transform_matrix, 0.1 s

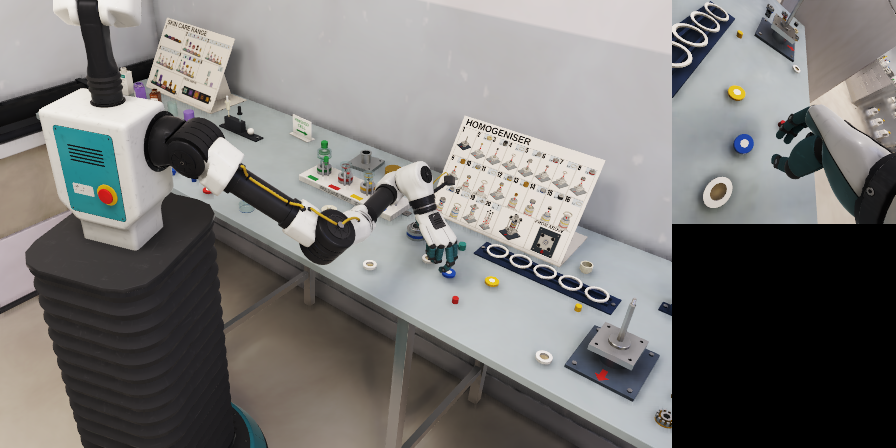R 306 -668 68, 0 0 -100, -60 -80 0, 25, tips 15 27 124, 24 67 126, 6 67 125, -10 40 66, -21 39 59. Base. Camera -993 -837 1017, 79 27 -55, 34 -94 2
matrix: 0.800 -0.600 -0.002 0.306 -0.600 -0.800 0.004 -0.668 -0.004 -0.002 -1.000 0.068; gripper: 0.025; thumb: 0.015 0.027 0.124; index: 0.024 0.067 0.126; middle: 0.006 0.067 0.125; ring: -0.010 0.040 0.066; little: -0.021 0.039 0.059
base: 0.000 0.000 0.000

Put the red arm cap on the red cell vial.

matrix: 0.727 -0.686 0.001 0.268 -0.686 -0.727 -0.003 -0.709 0.003 0.001 -1.000 0.065; gripper: 0.026; thumb: 0.015 0.026 0.124
